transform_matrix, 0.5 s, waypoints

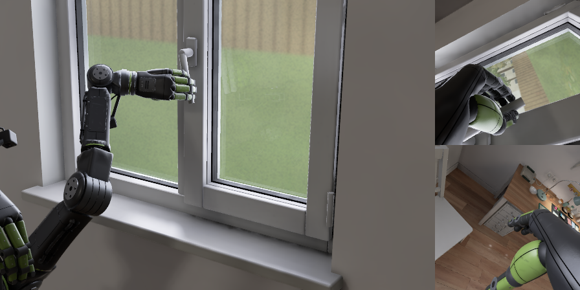R 479 -110 1379, 0 0 -100, 100 0 0, 96, tips 15 -12 123, 21 106 124, 4 106 125, -13 107 122, -28 104 102. L 270 604 1515, 18 96 -21, -98 15 -12, 12, tips 15 -33 124, 20 -60 126, 4 -60 126, -13 -59 121, -28 -55 109. Camera 1318 -670 1835, -58 77 -27, 80 60 1
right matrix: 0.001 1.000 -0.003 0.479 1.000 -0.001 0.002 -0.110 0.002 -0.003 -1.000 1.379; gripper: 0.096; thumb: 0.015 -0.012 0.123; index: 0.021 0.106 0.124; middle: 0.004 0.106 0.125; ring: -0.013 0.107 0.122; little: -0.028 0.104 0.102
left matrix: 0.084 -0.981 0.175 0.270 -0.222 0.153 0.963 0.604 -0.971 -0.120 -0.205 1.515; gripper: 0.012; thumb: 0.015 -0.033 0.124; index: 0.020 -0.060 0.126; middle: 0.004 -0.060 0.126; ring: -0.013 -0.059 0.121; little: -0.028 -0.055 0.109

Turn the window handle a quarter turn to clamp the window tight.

right matrix: 0.001 1.000 -0.001 0.478 1.000 -0.001 0.001 -0.109 0.001 -0.001 -1.000 1.379
left matrix: -0.073 -0.989 0.129 0.245 -0.236 0.143 0.961 0.609 -0.969 0.040 -0.244 1.511; gripper: 0.001; thumb: 0.013 -0.046 0.119; index: 0.020 -0.046 0.121; middle: 0.004 -0.049 0.122; ring: -0.012 -0.057 0.120
